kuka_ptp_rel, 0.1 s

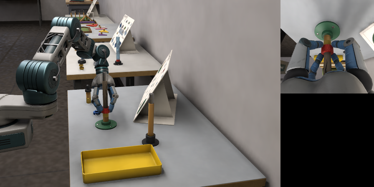R joints 26 -78 53 78 51 72 63, 501 112 83, -11 -53 -84, 57 -72 38, 41, tips 0 -30 157, 31 0 157, 0 30 157, -30 0 157. Torso joints 546. Base. Camera 106 -1155 642, 38 86 -35, 91 -40 1

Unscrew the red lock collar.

PTP_REL {A1 0.53, A2 -1.55, A3 -0.78, A4 1.60, A5 -0.58, A6 -1.95, A7 -1.57}
GRIP(20.3)
SET_thumb({thumb_x 0.0, thumb_y 9.0, thumb_z -2.9})
SET_index({index_x -14.0, index_y 0.0, index_z -6.2})
SET_middle({middle_x 0.0, middle_y -14.1, middle_z -5.9})
SET_ring({ring_x 14.4, ring_y 0.0, ring_z -5.8})
